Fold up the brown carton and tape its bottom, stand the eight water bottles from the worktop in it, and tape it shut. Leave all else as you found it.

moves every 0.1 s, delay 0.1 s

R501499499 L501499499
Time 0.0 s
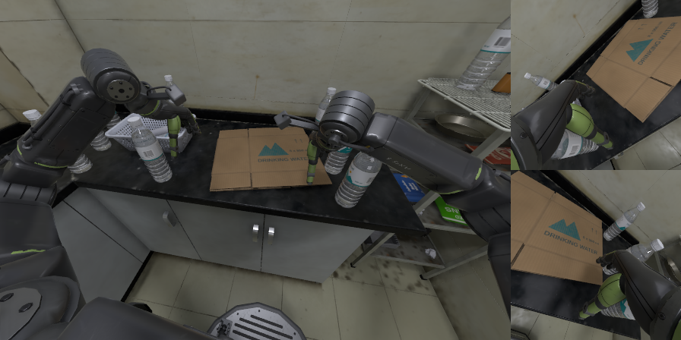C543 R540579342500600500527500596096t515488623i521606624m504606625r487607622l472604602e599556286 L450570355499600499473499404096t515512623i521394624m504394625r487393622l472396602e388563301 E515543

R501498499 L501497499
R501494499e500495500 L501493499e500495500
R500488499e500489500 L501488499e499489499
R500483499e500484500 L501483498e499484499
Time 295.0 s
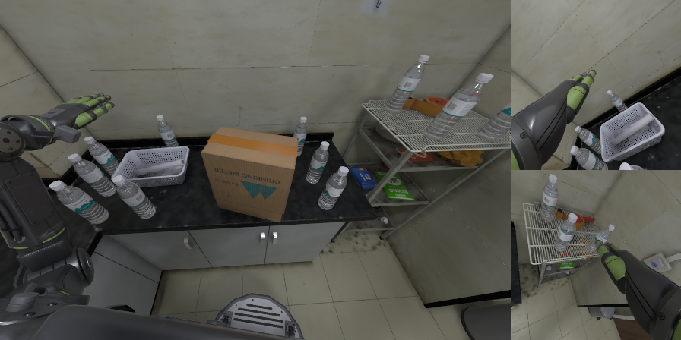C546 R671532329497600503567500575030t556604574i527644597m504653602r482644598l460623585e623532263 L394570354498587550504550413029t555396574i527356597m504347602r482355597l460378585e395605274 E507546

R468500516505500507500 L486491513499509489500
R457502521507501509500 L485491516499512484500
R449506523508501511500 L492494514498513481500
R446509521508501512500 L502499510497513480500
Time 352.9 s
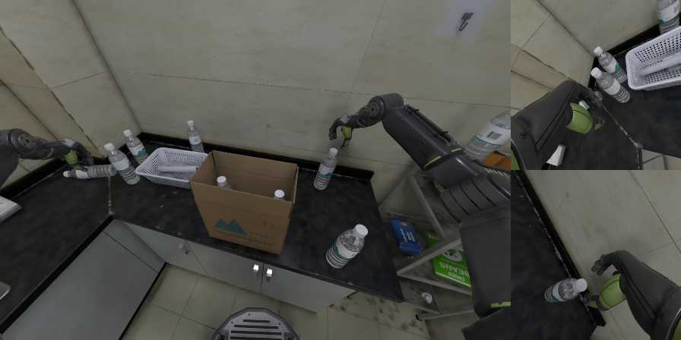C544 R585598394509599508475495597050t515514624i524579625m507580625r490540566l478539560e604564295 L342608369491599507523509403017t515469624i523438626m507437626r490460566l479461560e374565270 E502544

R500517496
R500519496500501501500e501507498
R500519496e501506498
R500517497
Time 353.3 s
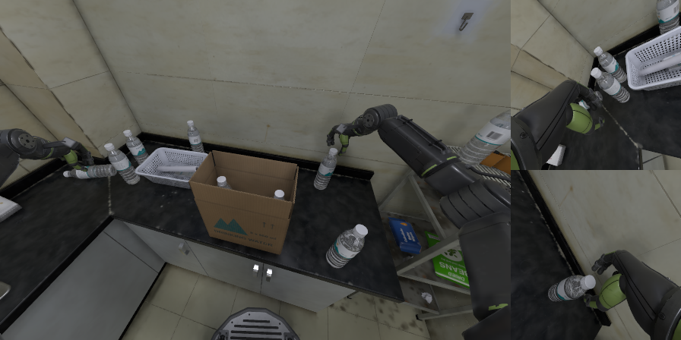C544 R585606393509599507476495597051t515514624i524580625m507580625r490540566l478539560e605567293 L342607369491599507523509403017t515469624i523438626m507437626r490460566l479461560e374565270 E502544

R500515498
R501511499
R501507499
hold
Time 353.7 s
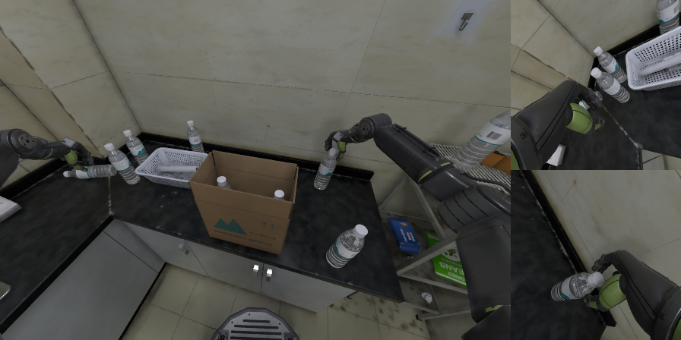C544 R585612393509599507476495597051t515514624i524580625m507580625r490540566l478539560e605569293 L342608369491599507523509403017t515469624i523438626m507437626r490460566l479461560e374565270 E502544

hold
hold
Rt500512500i500488500m500488500
hold
Rt500511500i500487500m500488500
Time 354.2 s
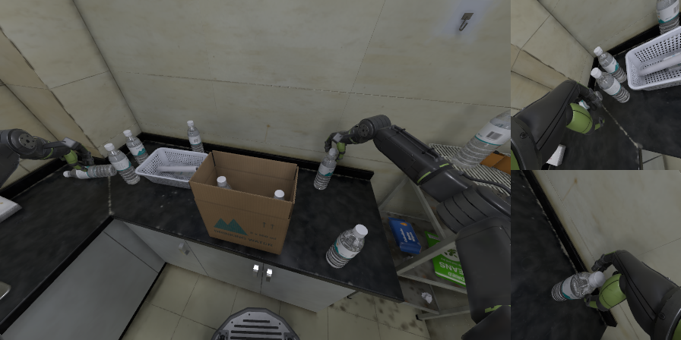C544 R585612393509599507476495597039t515519624i524573626m507574625r490540566l478539560e605569293 L342608369491599507523509403017t515469624i523438626m507437626r490460566l479461560e374565270 E502544

Rt500509500i500499500m500495500
Rt500502500m500495500
Rt501505498i499493498m499496498
Rt502520493i498484496m499488495r500501498l501500498
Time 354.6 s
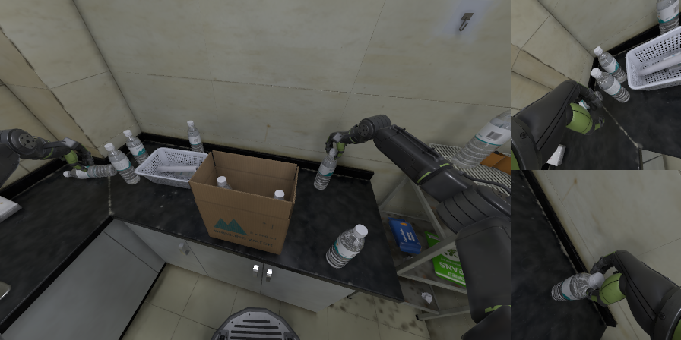C544 R585612393509599508476495597027t515526624i524569626m507567626r490540566l478539560e605569293 L342608369491599507523509403017t515469624i523438626m507437626r490460566l479461560e374565270 E502544

Rt502525491i498484495m499487494r500500497
Rt503527491i498486496m500487495r500500497l501500497
Rt503529489i497485495m500485494r500500497
R501497498500499500500t503531488i497483495m500483493r500500497l500500498
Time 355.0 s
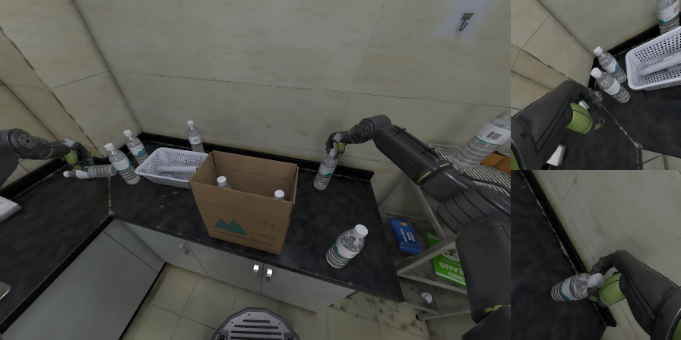C544 R585612393508599508476494597022t515528624i524565625m506566625r490540563l479539557e605569293 L342608369491599507523509403017t515469624i523438626m507437626r490460566l479461560e374565270 E502544

R501494498t504534485i497480493m499480491r500500497l500500498
R501487498t504535485r500500497l500500498
R499478498500500500500l500501498
R495467496t504533485r500501498l500501498
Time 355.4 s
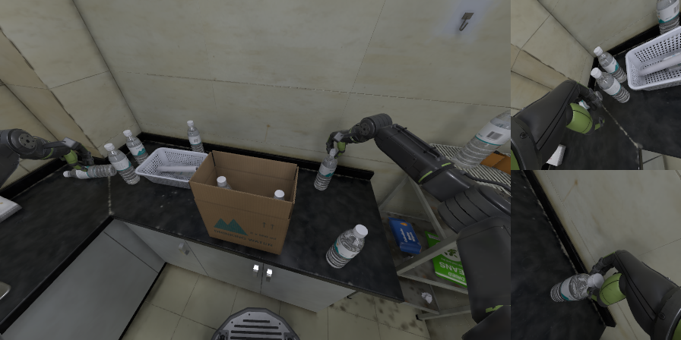C544 R585610392509599507475495597019t515530623i524563625m505564625r491540559l479540554e605568292 L342608369491599507523509403017t515469624i523438626m507437626r490460566l479461560e374565270 E502544

R488460492501498500500t504529488i497485495m500484493l500501498
R482454486500497500500t504526490i497487496m500486494r499501498l500501498
R476450483500497500500t503524491i497488496m500487494e502479501
R472450481500496500500t502521492i498488496m501488494r499501499l500501499
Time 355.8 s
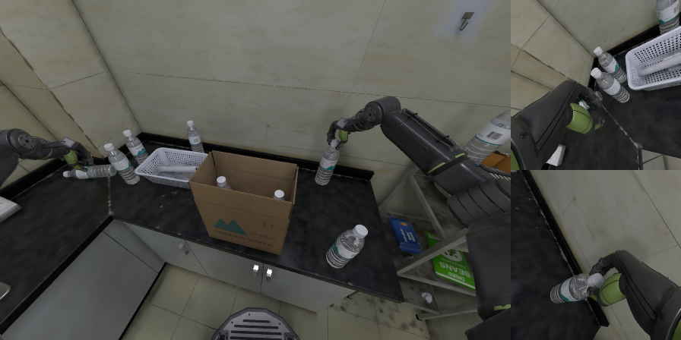C544 R578593389509599508473495596019t515530623i524564625m505564625r490541557l478541552e607561292 L342607369491599507523509403017t515469624i523438626m507437626r490460566l479461560e374565270 E502544

R471450479500496500500t502519494i498489497m501489495r500502499
R471449478500496500500t502518494
R472449478500496500500t502518494i498490497m500490495
R473449478499496500500t501517495i498491497m500491496
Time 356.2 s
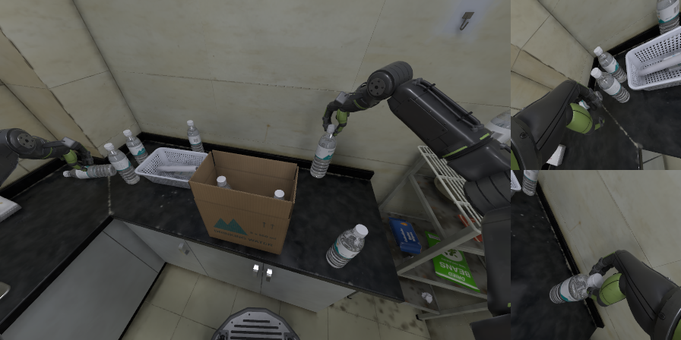C544 R566572380509599509467494594020t515529624i524563625m506564625r490543556l478542551e606552294 L342607369491599507523509403017t515469624i523438626m507437626r490460566l479461560e374565270 E502544

R474448478499495500500
R474447477500495501500t501518494e488472506
R474447477500496500500t502519494m499490496e486471505
R475447477500496500500t502521493i498490497m499489495e483471506
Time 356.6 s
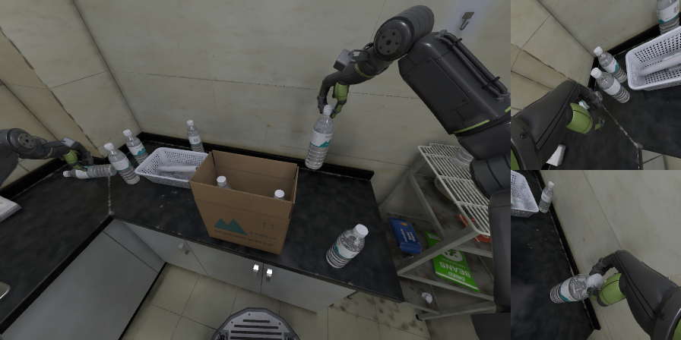C544 R554551371508599509461495592020t515528624i524563625m506564625r490543556l478542551e601541296 L342607369491599507523509403017t515469624i523438626m507437626r490460566l479461560e374565270 E502544

R475448478500495500500t503524491i498488496m499487494e480470506
R474452477500495500500t503525491
R471459474500494500500m500487494
R466470470500493500500
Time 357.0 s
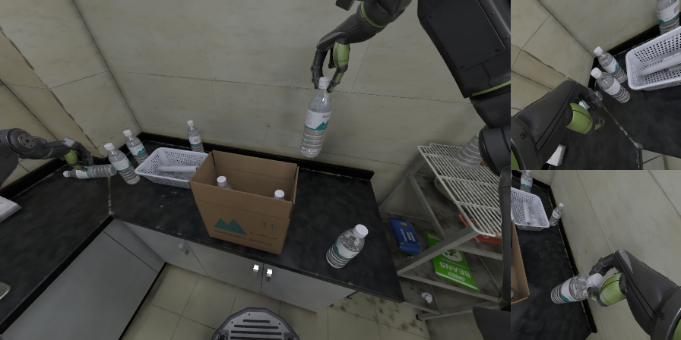C544 R542530362507599510454495589020t515529624i524563625m505564625r490543556l478542551e594529298 L342607369491599507523509403017t515469624i523438626m507437626r490460566l479461560e374565270 E502544

R461481467500492500500t502523492
R457490466500491500500t502522492m500488494
R454495465500490501500t502521493i497489496
R454498465499489501500e481494506
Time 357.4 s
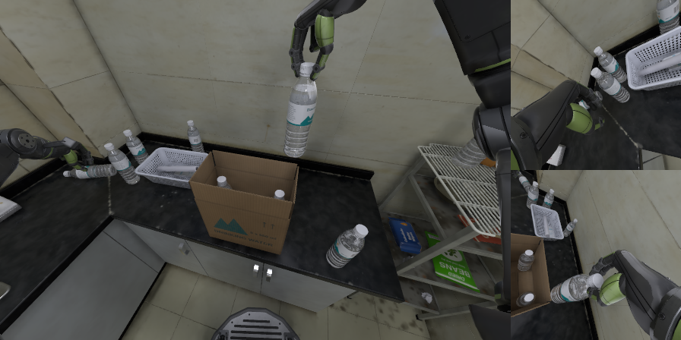C544 R524524349506599511443494582020t515529624i524563625m506564625r490543556l478542551e586525301 L342607369491599507523509403017t515469624i523438626m507437626r490460566l479461560e374565270 E502544

R455498467499489500500t502520494i498490497m500489495e478493506
R463497472500491500500t502520493e479494505
R474497480500494500500t502521493e483496504
R486498488500496500500e490498502
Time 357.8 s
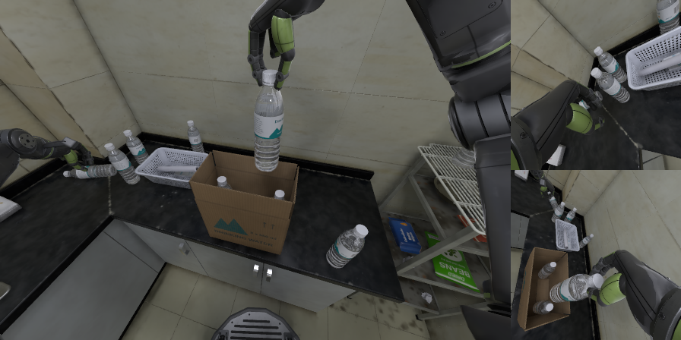C544 R506524337504599511432495573020t515529624i524563625m506564625r490543556l478542551e579523303 L342608369491599507523509403017t515469624i523438626m507437626r490460566l479461560e375565270 E502544

Ri498489497e496499501
R501498498
hold
hold
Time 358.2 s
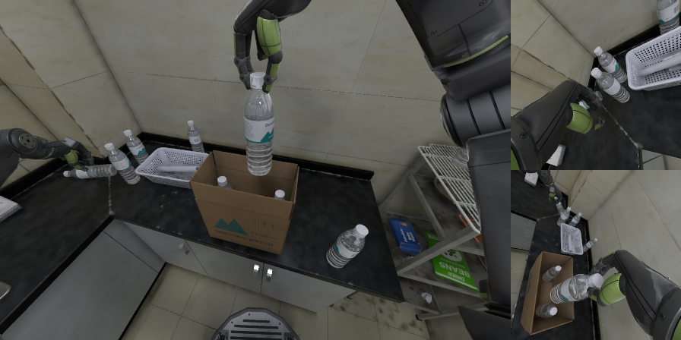C544 R503524335504599511430495571020t515529624i524563626m506564625r490543556l478542551e578523303 L342608369491599507523509403017t515469624i523438626m507437626r490460566l479461560e374565270 E502544

R501504498t502520494
R501513499
R503525501t502519494i498490496m500490495
R503535502500499501500t502518494
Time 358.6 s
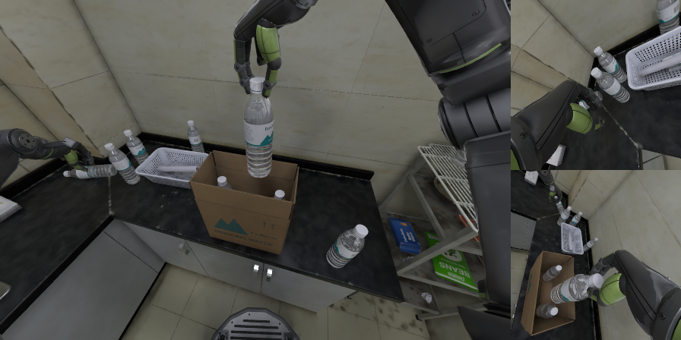C544 R503529335504599511430495571020t515529624i524563626m506564625r490543556l478542551e580527304 L342608369491599507523509403017t515469624i523438626m507437626r490460566l479461560e375565270 E502544

R504542503i498491497
R503544504t502521493i498490497m500489495
R503543504t502524491i497488496m499487494
R503542503e511524500
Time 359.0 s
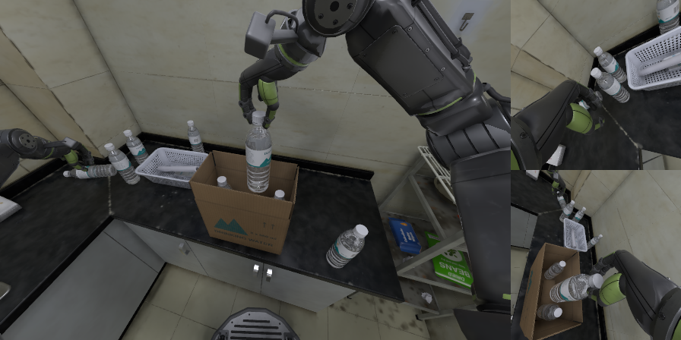C544 R504548337504599511430495571020t515529624i524563625m506564625r490543556l478542551e585540305 L342608369491599507523509403017t515469624i523438626m507437626r490460566l479461560e374565270 E502544

R503541502501500500500
R503541500i498487496
R502541498502500499500t503524491
R502541496502500499500
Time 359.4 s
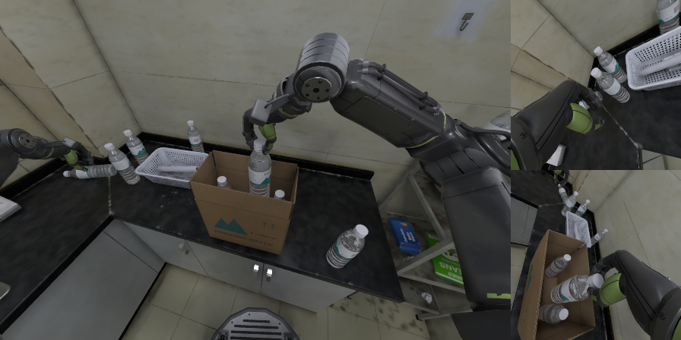C544 R504567339504599512430494571020t515529623i523564625m505564625r490543556l478542551e590551305 L342608369491599507523509403017t515469624i523438626m507437626r490460566l479461560e374565270 E502544

R501541494502500500500t502523492
R501541494502500500500t502522493i498488496
R501540496502500499500t502521493m501488494
R500538497t501520493
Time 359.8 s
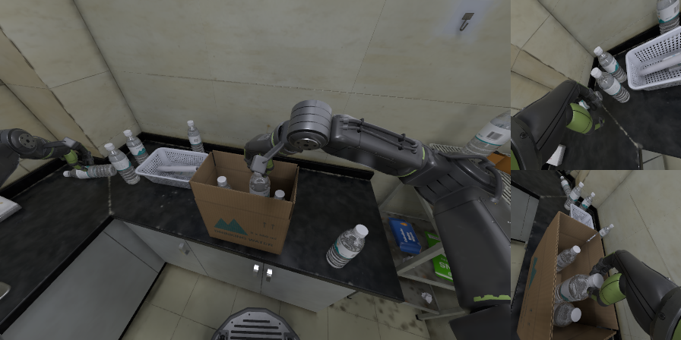C544 R504587337505599515430493571020t515529624i524563625m505564625r490543556l478542551e592562303 L342608369491599507523509403017t515469624i523438626m507437626r490460566l479461560e374565270 E502544

R500538497501500500500t501519494i498489497m500489495
R501536498i498490497e502519495
R502531500e503516495
R502524503e502513496
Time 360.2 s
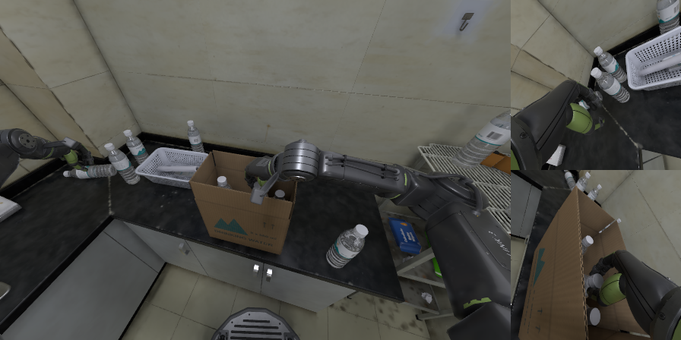C544 R504604337505599516430492571020t515529624i524563625m506564625r490543556l478542551e594571300 L342608369491599507523509403017t515469624i523438626m507437626r490460566l479461560e374565270 E502544

R502516504
R503509505t502521493i498489496
R503503505m500488494 L501498498
R502503503t503523492i498488496m500487494
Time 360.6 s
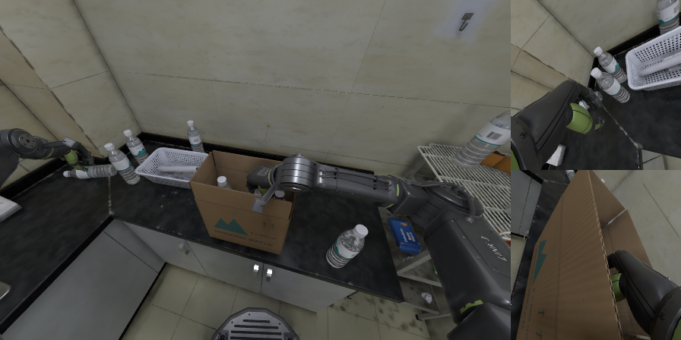C544 R505610340505599516430492571020t514529623i523563625m506564625r490543556l478542551e594574299 L342608369491599507523509403017t515469624i523438626m507437626r490460566l479461560e374565270 E502544

Rt504526491i498487496m500486493
Rt504527490m499485493
Ri498486495
Rt505526490
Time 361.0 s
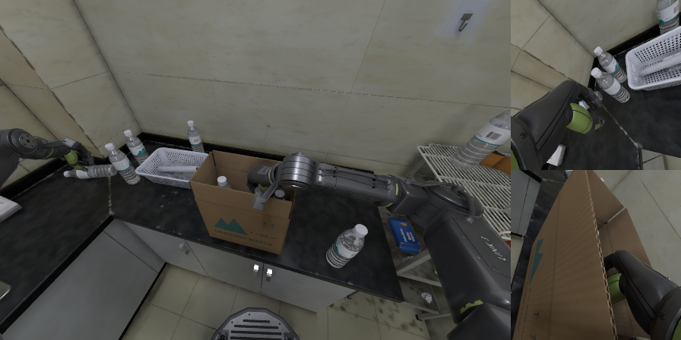C543 R505611341505599516430492571019t513529623i524563625m505564625r490543556l478542551e594574300 L342607369491599507523509403017t515469624i523438626m507437626r490460566l479461560e374565271 E502544

R501497499t505525491i498487495
hold
hold
hold
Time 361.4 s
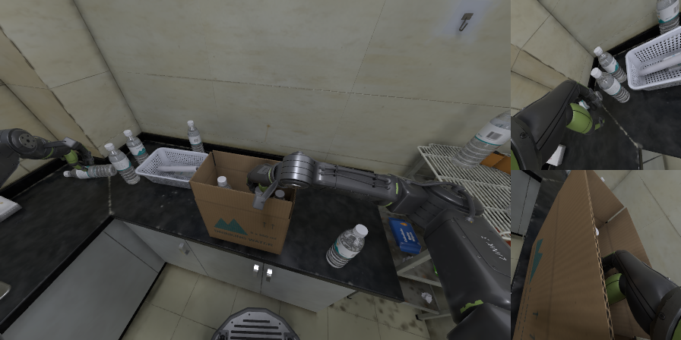C544 R505610341505599516430493571019t514529623i524563625m505564625r490543556l478542551e594573300 L342607369491599507523509403017t515469624i523438626m507437626r490460566l479461560e374565270 E502544

hold
R501497499500500500500
R501497499
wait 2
R501499499t503519494i498490497m500489495
